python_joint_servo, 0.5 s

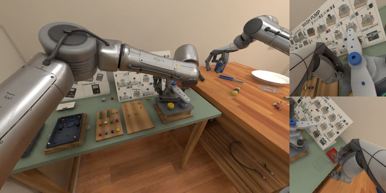R joints 67 87 -43 90 103 -73 -6, 655 -494 222, 0 0 -100, 88 47 0, 29, tips 15 28 134, 25 73 136, 7 73 135, -11 43 71. L joints 115 10 -89 84 82 -94 125, 612 -190 136, 1 1 -100, -87 -49 -1, 15, tips 16 -35 134, 26 -64 135, 6 -67 135, -11 -47 60. Torso joints 597. Base. Camera 142 -20 461, 80 -13 -59, -16 -99 0
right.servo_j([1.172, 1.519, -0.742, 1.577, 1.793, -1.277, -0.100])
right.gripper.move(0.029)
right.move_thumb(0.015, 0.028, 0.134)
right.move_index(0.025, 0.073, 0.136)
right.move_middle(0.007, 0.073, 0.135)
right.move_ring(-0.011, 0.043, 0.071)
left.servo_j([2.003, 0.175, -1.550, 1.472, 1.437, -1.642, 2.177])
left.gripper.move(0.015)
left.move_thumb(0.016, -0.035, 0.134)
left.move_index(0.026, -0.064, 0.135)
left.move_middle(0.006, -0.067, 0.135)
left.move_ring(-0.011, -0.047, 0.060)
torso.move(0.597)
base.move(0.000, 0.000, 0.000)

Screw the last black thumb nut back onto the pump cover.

right.servo_j([1.173, 1.518, -0.742, 1.572, 1.794, -1.280, -0.103])
left.servo_j([1.935, 0.372, -1.552, 1.718, 1.226, -1.261, 1.683])
left.gripper.move(0.000)
left.move_thumb(0.017, -0.057, 0.127)
left.move_index(0.024, -0.055, 0.132)
left.move_middle(0.007, -0.056, 0.130)
left.move_ring(-0.011, -0.046, 0.060)
torso.move(0.596)
